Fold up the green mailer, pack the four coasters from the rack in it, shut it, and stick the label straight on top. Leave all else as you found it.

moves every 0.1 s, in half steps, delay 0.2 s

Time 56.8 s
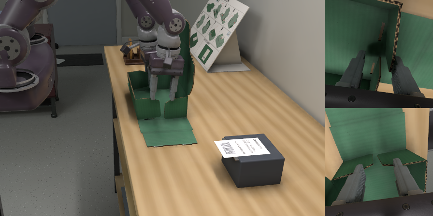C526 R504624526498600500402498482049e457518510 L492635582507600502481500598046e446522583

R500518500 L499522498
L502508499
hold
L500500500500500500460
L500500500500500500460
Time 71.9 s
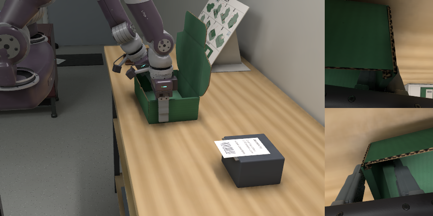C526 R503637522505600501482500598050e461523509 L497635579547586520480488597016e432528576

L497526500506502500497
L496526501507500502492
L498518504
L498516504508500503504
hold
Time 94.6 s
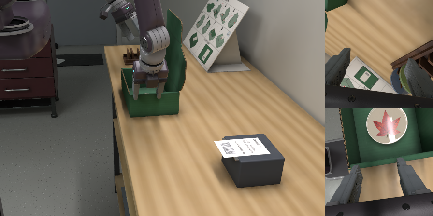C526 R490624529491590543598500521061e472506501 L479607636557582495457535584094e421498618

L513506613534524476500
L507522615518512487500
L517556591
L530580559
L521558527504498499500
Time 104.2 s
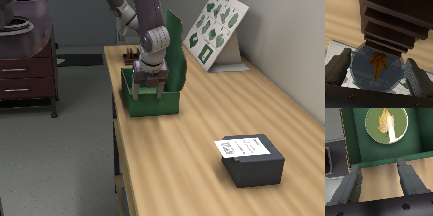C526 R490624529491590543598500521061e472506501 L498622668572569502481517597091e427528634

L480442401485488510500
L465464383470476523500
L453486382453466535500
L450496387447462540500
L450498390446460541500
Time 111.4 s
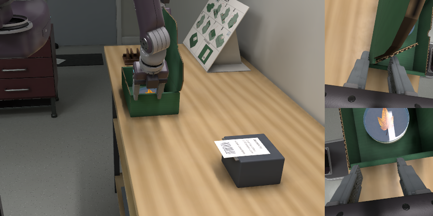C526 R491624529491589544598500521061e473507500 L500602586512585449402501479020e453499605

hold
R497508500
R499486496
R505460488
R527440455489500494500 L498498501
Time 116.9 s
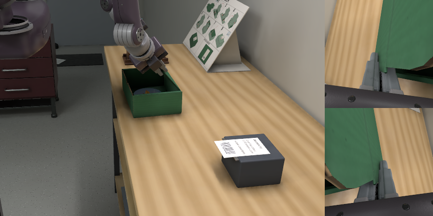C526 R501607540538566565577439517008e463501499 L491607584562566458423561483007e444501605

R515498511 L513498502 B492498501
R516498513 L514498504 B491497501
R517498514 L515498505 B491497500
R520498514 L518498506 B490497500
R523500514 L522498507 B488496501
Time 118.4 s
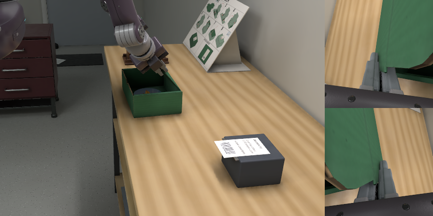C526 R502607540537567564578439518008e450505495 L492607584562566458423561483007e430505599

R528498518 L529498512 B484495501
R527498519502504499500 L529498512 B485495501
R527498519 L527496513 B485495501
R527498519 L527498513502500499500 B485495500
R526498518 L526498512 B486495500
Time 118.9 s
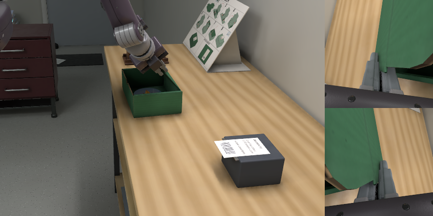C526 R502607540538567564578439517008e445508494 L492607584562566458423561483007e424508597

R524496516 L523496509 B487495501
R523498514 L522498507 B487496501
R522498513 L522498507 B488496500
R520498514 L519498507 B489496500
R518498511 L518498506 B490497501
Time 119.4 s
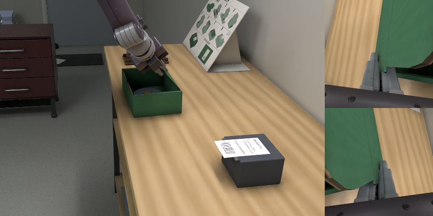C526 R502607540538566564577439517008e440511492 L492607584562566458423562484007e419512594

R516498510 L515498503 B492498501
R512498511 L512498505 B493498500
R512498511 L511498504 B493498500
R509498508 L510498502 B494498500
R505496506 L506496500 B496498500
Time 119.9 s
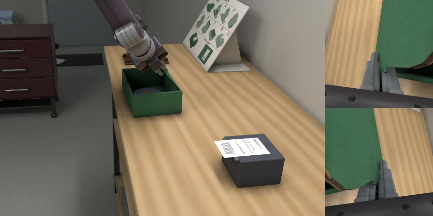C526 R502607540538567564577439517008e438513491 L492607584562566458423562483007e416514593

R504498505
L502500496
L502500496
hold
hold
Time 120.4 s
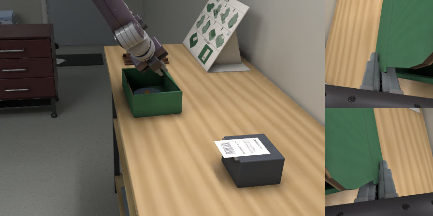C526 R502607540538567564578439517008e437514490 L492608584562566458423562483007e415515592

L499496496500500500521
hold
hold
hold
hold
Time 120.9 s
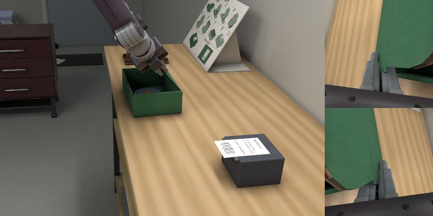C526 R502607540538567564578439517008e437514490 L492607584562566457423562484007e416515592

L497498497
R498496501 L497496497500498500532
R496498501505500493500 L492502497502498490500
R492504499507500483500 L483514496504498478500
R489506496507500478500 L476522505505498475500
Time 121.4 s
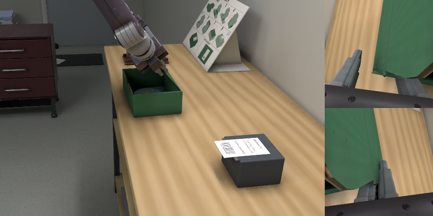C526 R502608540540566564576438517008e437514491 L492608583564565458425564483060e415515592

R488508495506500479500 L472522519504498480500
R492506497505500485500 L467504544501498504500
R496504498502500493500 L461472571494498536513
L467434568493498551500
L478404542496496548523
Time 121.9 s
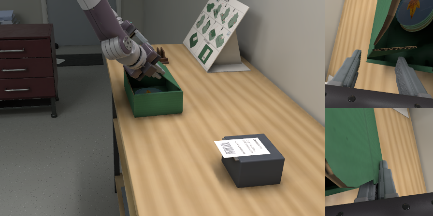C526 R500610540549557566566427515007e435518490 L483607594562567459423561482072e411514598

L489388515500496543500
L494380500500496543500
L503408466502496536500
L514448422504496523500
L521482390505498512500
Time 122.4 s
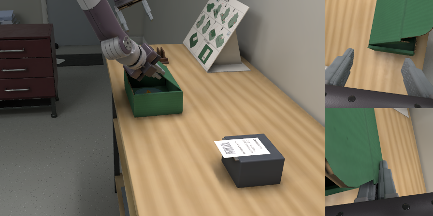C526 R500610540549557566566427515007e435518490 L482581593537584460407530478083e408495593

L522494378504500507503
L522498381502500506500
R496496498 L523502380501498504500
L524508381501500502500
L524514381501500502500
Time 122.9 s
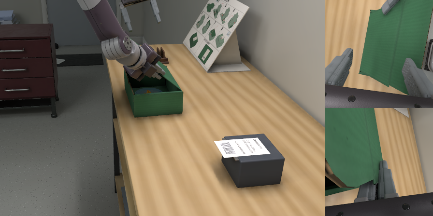C526 R500610540549557566566427514007e435518490 L489582560531588463406525478086e412492575

L516512412
L506504461
hold
L497498503
hold
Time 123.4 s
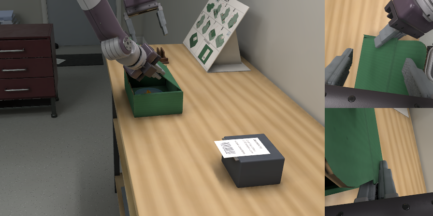C526 R500610540549557566566427514007e435518490 L492584546531588464405524478086e415495565

hold
hold
L497496500
hold
hold
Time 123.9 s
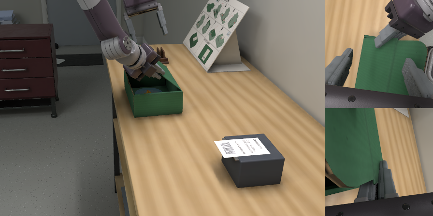C526 R500610540549557566566427514007e435518490 L492584546531588464405524478086e415495566

L494500500
L489512496500502500500
L482526494
R497498500503500497500 L472540492
R496500498503500495500 L467552492
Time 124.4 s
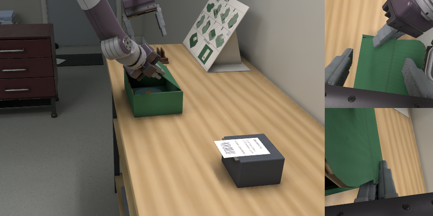C526 R500610540549557566566426514007e435518490 L489588545531588464405524479086e415496565

R496500498503500492500 L467562492500502497500
R496498498502500493500 L471568494502502496500
R497498500502500496500 L485568497502500496500
R498498501502500496500 L501568502502500493500
R496500501503500492500 L524558506503502492500
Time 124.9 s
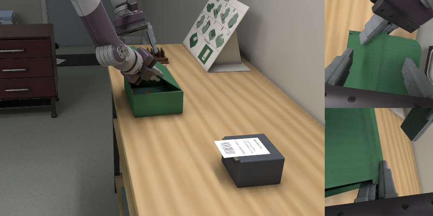C526 R499612539553551567560421513008e434521490 L484602544534587464406527479086e417501565

R492504499504500489500 L536546508503500492500
R489508499504500486500 L532530507
R489510499504500483500 L518518506500500494500
R487512498506498482500 L503510500
R486514496506498482500e490544495 L493508498e502506499
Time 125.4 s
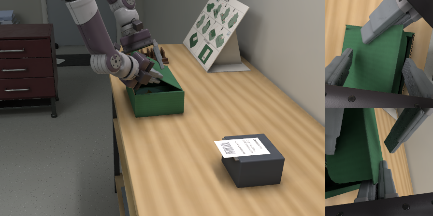C526 R498613539560542568549414510007e433526490 L491613546537586465407532480086e422512565

R487510498502498487500e489532496 L494504500e503504500
R490506498
hold
hold
L479498510
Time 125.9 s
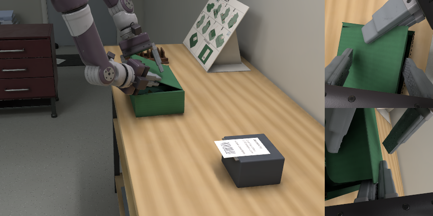C526 R497615539563535569541409509007e432532490 L490615545538586465408533480086e422513565

L460502518500502500500
L466506516
R494500500501500502513 L483510504
hold
L496504498500500500500
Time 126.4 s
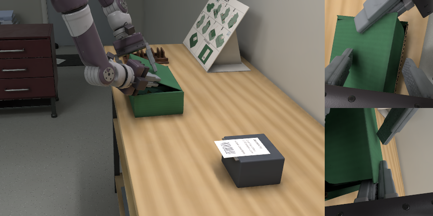C526 R496616539563536569542410509021e432532490 L484617548538585465408533481086e420512567

hold
R499498498500500500510
R495500494500500503500
R490504485498500507500
R484500466498500513500e490486477
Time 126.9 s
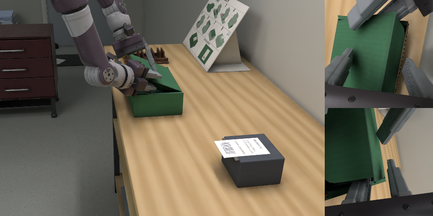C526 R496616538562537569544410509031e432532489 L484617548538585465408534481086e420512567

R485492449497500518500e484478463
R493486437495500525500 L493506498
R505486429493500532511 L490512498
R529482411484512537500 L490520498
R552478395473524539517 L490526498
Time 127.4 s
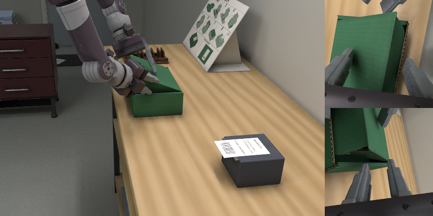C526 R495614524554550567559420512036e431523480 L484618548539585465408534481086e420512567

R559476388467530539500 L490528498
R561476387466532537511 L492528499
R558480389469530529500 L494524500
R556482394471530522508 L494520500
R558486392472532514500 L497510500
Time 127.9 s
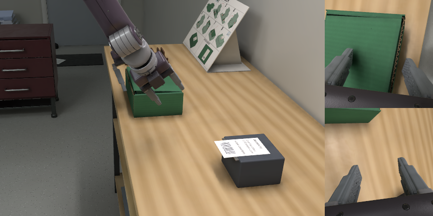C526 R512608492545583534586450509072e438509472 L483625548538585465408533481086e421518567

R562492386473534505508
R567494382472534501500 L494492500
R567494382472534501500 L496474498
R546492415480524499500 L497442500
R517494462490512498500 L496416501
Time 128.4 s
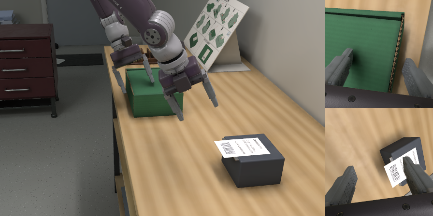C526 R529607465546589503589454496080e444516466 L483623548538585465408533481086e421517567

L508426525
L528458557497502503500
L543480577495502504500
L549486582494502502500
L549484579494502502500
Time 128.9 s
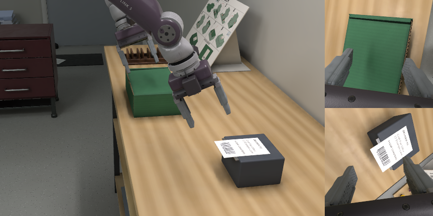C526 R531606460546589497588453493080e444518465 L489609557537585463407532481086e420509573

L544484576496500501460
L526494564497500500460
L504508547499500498460
R497496500 L495512525500500497460
L497504508502500499466
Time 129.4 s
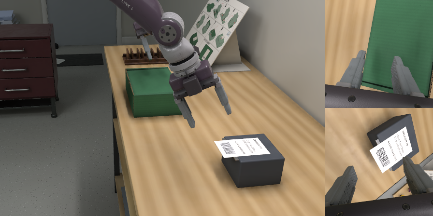C526 R531606460547588497588453493080e444518465 L498608576535584459406529481019e422520584

hold
hold
hold
hold
hold
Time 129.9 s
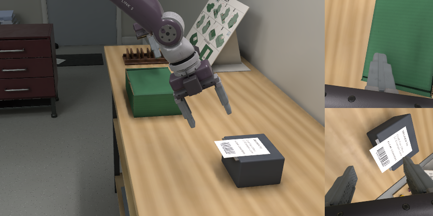C526 R531606460546589497588453493080e444518465 L498609577535585460406529481000e422521585

hold
R497498503
R495498504
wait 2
R497508490496502474486
R496520483495502449472
R489526481494504441500
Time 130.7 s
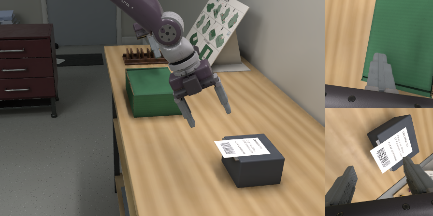C526 R532606460549587497587451493080e444516465 L498609576535585460406529481000e422521585

R486530478493504440485
R486534475492504438500
R490534479493502440494
R500530484497492444500
R508526491499478450500
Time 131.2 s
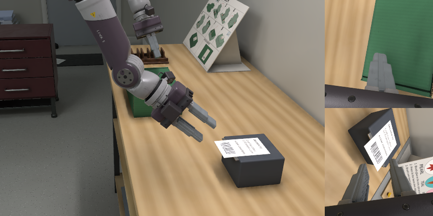C526 R529615455587549491549413495031e445528462 L498609577535585460406529481000e422521585

R514524498502466456500
R521520503501458462500
R526514506499472477500
R532508507501490492500
R531500508
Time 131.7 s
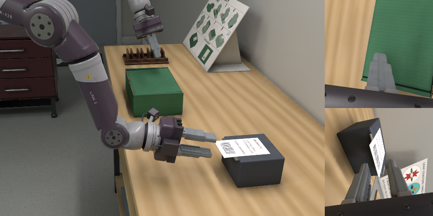C526 R534622454598512515512401501031e441556453 L498609576535585460406530481000e422521585

R521496506500500500469
R508496503
R501496502
hold
R498494501
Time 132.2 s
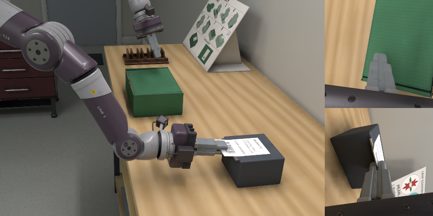C526 R540622455598511518511401501000e440562454 L498609576535585460406529481000e422521585

R498484501
R498468501
R498444501 L496498501
R497426508
R486436541
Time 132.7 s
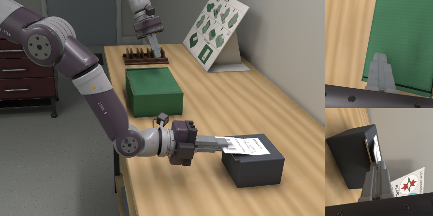C526 R540618455598511517511401501000e442554454 L498609576535585460406529481000e422521585

R470460579
R457482598500498500500
R450494598
R447498598
R446500600
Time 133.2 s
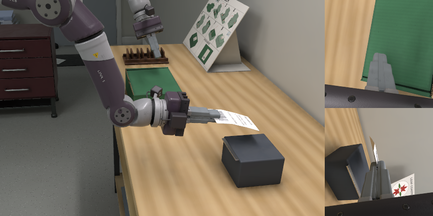C526 R532607474598511518511401501000e445537465 L498609577535585460406529481000e422521585

R447500598
R446500597499498498500
R446500597
R446500597
R447498598
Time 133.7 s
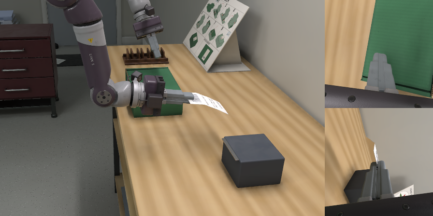C526 R519607497598511518511401502000e442534485 L498609577535585460406529481000e422521585

R446500597
R448500595
R448500593
R446500594
R445500595500498500500
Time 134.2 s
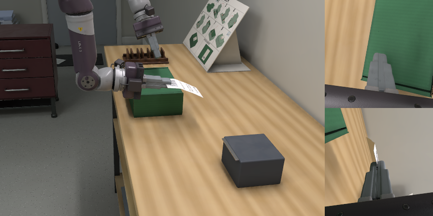C526 R503608526598511518510401502000e433534508 L498609577535585460406529481000e422521585

R448500595
R448500595
R446500594
R450498586
R469498553
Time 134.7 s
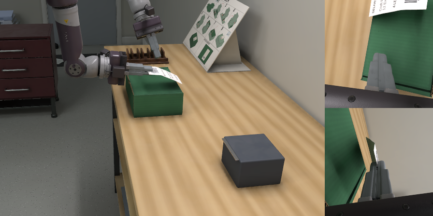C526 R490608550598511519510401502000e419535527 L498609577535585460406529481000e422521585

R487500516
R499498498
hold
hold
hold
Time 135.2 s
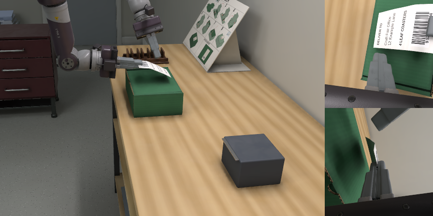C526 R485608560598511519510401502000e414536531 L498609577535585460406529481000e422521585

hold
R500498494
hold
hold
hold
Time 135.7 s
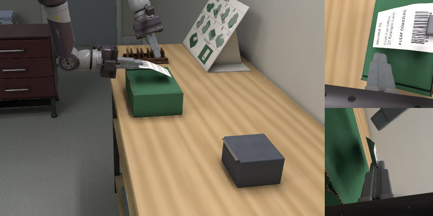C526 R485608559598511519510401502000e415536531 L498609577535585460406529481000e422521585

hold
R496516501500502500500 L510510462
R495534504500504500500 L521524426
R496536501 L525534418
R495530497 L522536428
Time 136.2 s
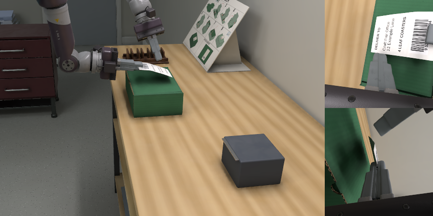C526 R485612560598511517510401502000e414540532 L500612570535585460406529481000e424524581

R495516497 L513534454499500498500
L504528478
L498522491
L497518497
L499512498
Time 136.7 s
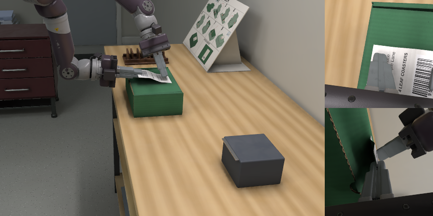C526 R485616560598511517511401502000e413545532 L504621559535584459406529481000e426534575

R497498497500500500513
hold
hold
hold
R496498498
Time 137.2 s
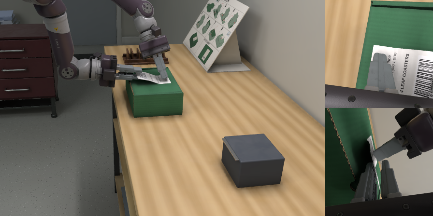C526 R484616560598511517511401502013e413545532 L504621559535584459406530481000e426536575

R474498494
R448498489
R434502485502498499500e474490522
R437512483500496500500
R465544488498498507500
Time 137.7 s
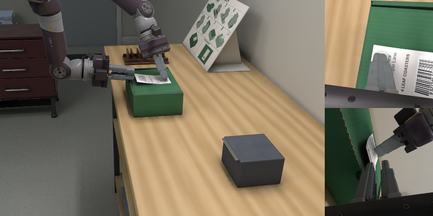C526 R473617557598511519511401502013e409543535 L504621559535584459406530481000e426536575

R497568497498500513500
R520550501499500508500
R528518502 L495508497
R520500501 L481508493
L462508490
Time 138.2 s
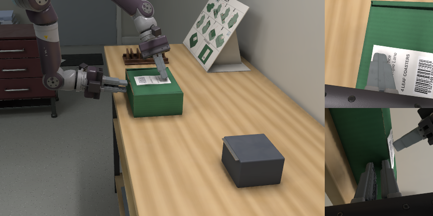C526 R474628557597517519516401503013e409550534 L504621559536584459407530481000e426535575

L446510486
L437510483
L435510482
L433510484
L437510485
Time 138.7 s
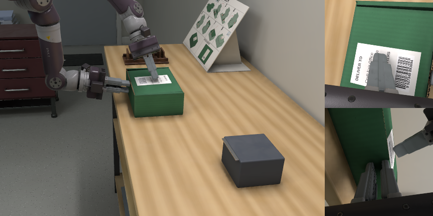C526 R474627557597517519516401503013e410550534 L493621557537584460407532480000e423523574

R502498499 L444508487
R489498496 L460490490
R472496489500500503540 L476466497
R455488470499500508540 L492434525
R449476447498500513535 L492414555498502501540
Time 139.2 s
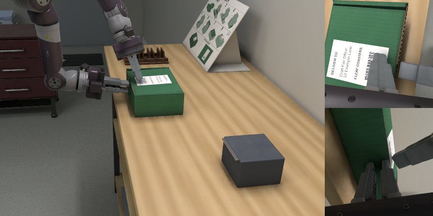C526 R472627556597518519517402503025e408549535 L483618555536584460407530481000e420514574

R463464426498500513500 L487410580500502500540
R479462418496502511500 L484420588501500502540
R493476443 L490452559501500502523
L496484520
R500498494
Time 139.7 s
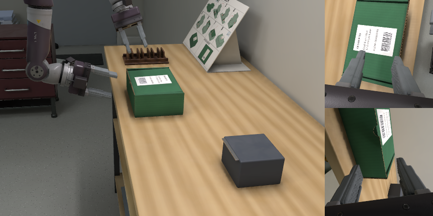C526 R464620540594528519527404505060e411535532 L480599573535584459407530481060e413500583

hold
hold
R497498497
hold
hold
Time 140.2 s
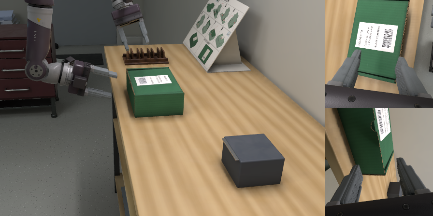C526 R464620540594527518527404505060e411535532 L480599574535584459406530481060e413500584

hold
hold
hold
L499498496
hold
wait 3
